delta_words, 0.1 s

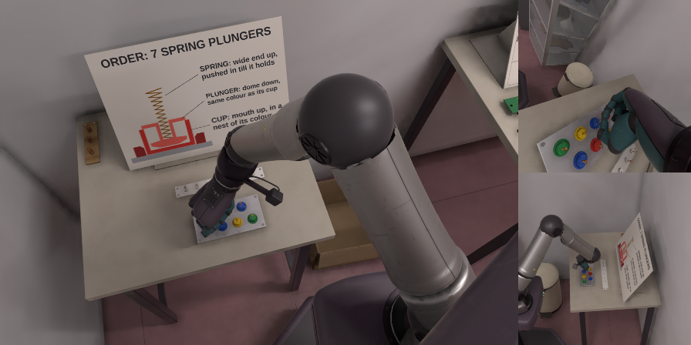R -110 863 327, -2 100 9, -69 5 -72, 0, tips 18 38 106, 20 52 108, 6 43 70, -10 41 62, -21 40 56. Base. Camera 898, -2 88 47, 100 2 0

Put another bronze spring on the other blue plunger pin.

R up 4 away 3 tipnear 9 tipleft 3t499502500i500498499m500500500r500500500l500500500 B500500500
